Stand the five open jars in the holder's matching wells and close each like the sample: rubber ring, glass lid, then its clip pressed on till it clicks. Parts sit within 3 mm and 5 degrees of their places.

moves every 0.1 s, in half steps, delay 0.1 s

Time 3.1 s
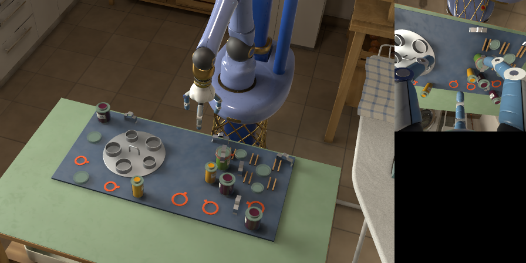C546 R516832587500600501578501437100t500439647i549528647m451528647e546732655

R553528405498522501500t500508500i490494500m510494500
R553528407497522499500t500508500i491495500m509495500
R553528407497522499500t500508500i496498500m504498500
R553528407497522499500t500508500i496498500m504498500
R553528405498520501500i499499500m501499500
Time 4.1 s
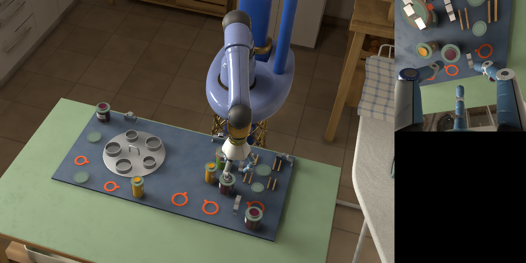C546 R545849534500600502544501410062t500458646i533519646m467519646e544756608

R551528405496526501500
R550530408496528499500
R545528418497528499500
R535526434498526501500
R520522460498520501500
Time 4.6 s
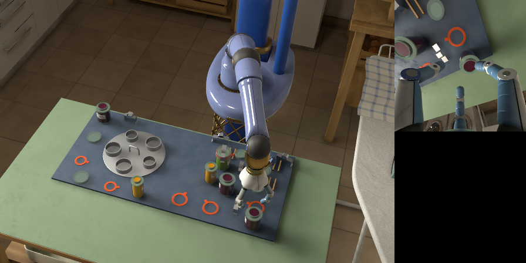C546 R557856512500600501520501402065t500459647i535520646m465520646e552780591

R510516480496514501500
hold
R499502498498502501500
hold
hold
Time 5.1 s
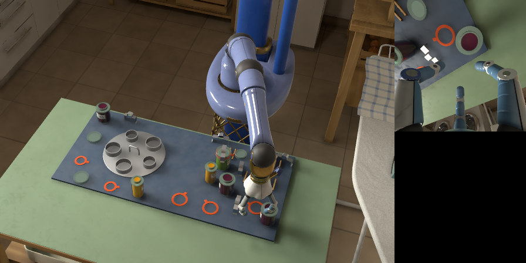C546 R559858509500600500514500401065t500459647i535520646m465520646e554783589

hold
R513496506
R528492514
R546486525
R557486532
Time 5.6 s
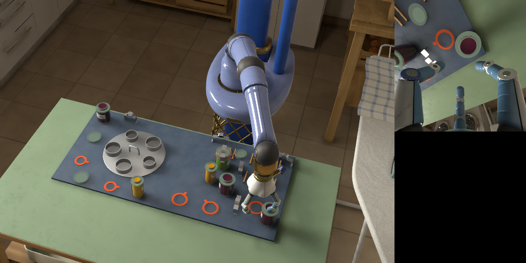C546 R564857512500600500514500401065t500459647i535520646m465520646e556779591

R544498525
R526514515
R510514505
hold
hold
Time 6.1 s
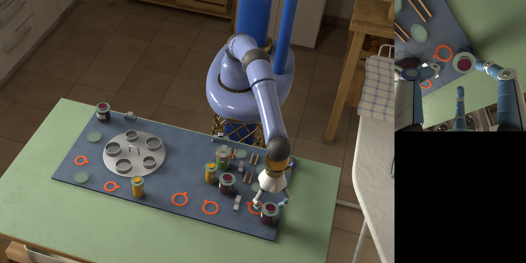C546 R571858516499600500514500401065t500459647i535520646m465520646e559775593

hold
hold
R509522497
R519546494
R515552493
R504542499t500503500i498499500m502499500
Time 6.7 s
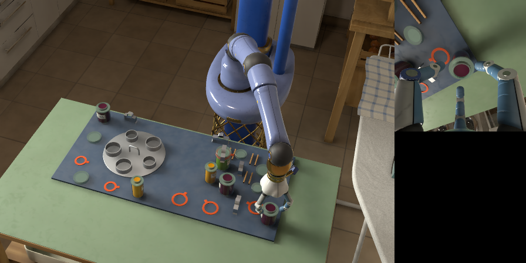C546 R574866514500600500514500401065t500459647i535520646m465520646e561780591

R498530501t500505500i496498500m504498500
R500522500t500505500
R500514500t500505500i496498500m504498500
Rt500505500i496498500m504498500
Rt500505500i496498500m504498500
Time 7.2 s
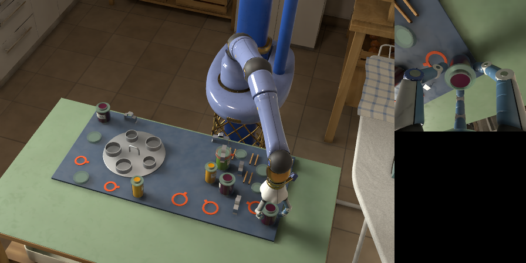C546 R574871514500600500514500401055t500465647i531518646m469518646e561782590

Rt500501500i497498500m503498500
R500500500t500499499i501500500m503498500
Rt500506499i495497499m505497499
R500498500t500515495i484491494m515492494
R500484500t500523492i474485488m524486489
R498468501t500523491i473484487m526485487
R493446504
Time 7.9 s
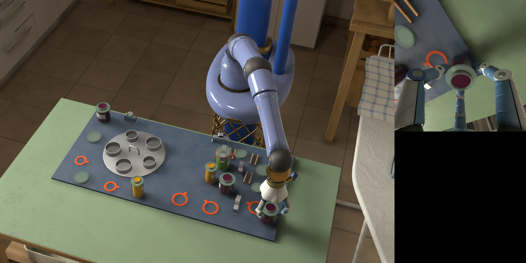C546 R574869514500600500514500401047t500469646i528517646m473516646e561781591

R484430508i474483487
R461422517
R439428526
R422444532
R413462535
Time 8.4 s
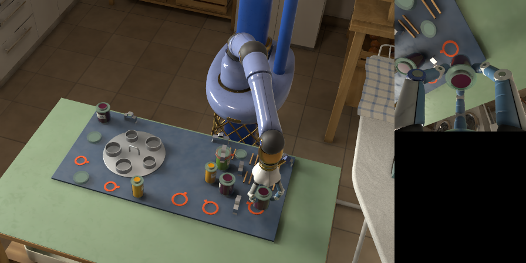C546 R564852519500600499514499401047t500469646i528517646m473516646e556770596

R406476540
R404484540
R404492540
R404496540
R404498540
